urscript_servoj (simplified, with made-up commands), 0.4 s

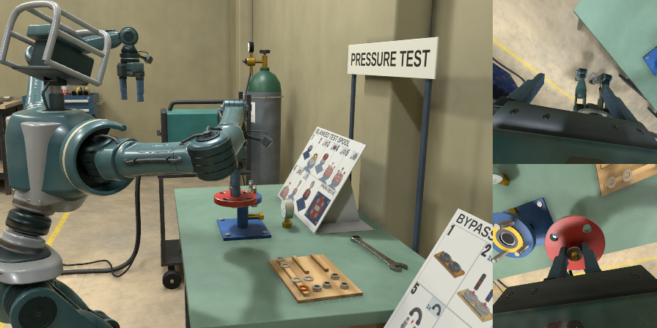R joints 112 74 -96 119 -77 100 -100, 367 -322 168, 0 0 -100, -55 -83 0, 27. L joints -16 140 41 89 138 -102 31, 391 283 378, 0 0 -100, 0 -100 0, 110. Torso joints 303. Base. Camera -413 -1280 499, 64 74 -21, 76 -65 0
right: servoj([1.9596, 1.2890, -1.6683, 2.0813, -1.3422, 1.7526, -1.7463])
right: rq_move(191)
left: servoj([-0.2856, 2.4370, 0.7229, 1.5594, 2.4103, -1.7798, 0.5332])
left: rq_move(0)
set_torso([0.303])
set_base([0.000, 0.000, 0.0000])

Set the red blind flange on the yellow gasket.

right: servoj([1.9753, 1.0048, -1.6548, 1.8613, -1.2959, 1.7455, -1.6833])
right: rq_move(213)
left: servoj([-0.2830, 2.4336, 0.7223, 1.5636, 2.4100, -1.7792, 0.5345])
set_base([0.000, 0.000, -0.0001])
